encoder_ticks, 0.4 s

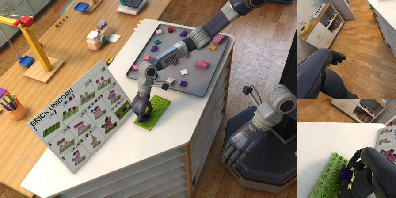R joints 26 49 -42 45 52 -55 -30, 659 -213 14, -4 7 -100, 89 45 -1, 16, tips 18 25 107, 17 67 107, 6 45 62, -10 42 56, -22 41 51. L joints 46 52 -52 108 35 -98 26, 517 232 235, 0 0 -100, -100 0 0, 96, tips 15 12 123, 21 -106 124, 4 -106 125, -13 -107 122, -28 -104 102. Torso joints 572. Base. Camera 909 553 1139, -22 -59 -78, -86 49 -14
2340,2608,1571,2558,2642,1421,1702,16,18,25,107,17,67,107,6,45,62,-10,42,56,-22,41,51,2571,2644,1458,3273,2442,929,2346,96,15,12,123,21,-106,124,4,-106,125,-13,-107,122,-28,-104,102,572,0,0,2048

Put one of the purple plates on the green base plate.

2340,2602,1572,2556,2642,1430,1696,1,18,30,104,18,60,105,6,45,63,-11,42,56,-22,41,50,2571,2644,1458,3273,2443,929,2345,96,15,12,123,21,-106,124,4,-106,125,-13,-107,122,-28,-104,102,572,0,0,2048
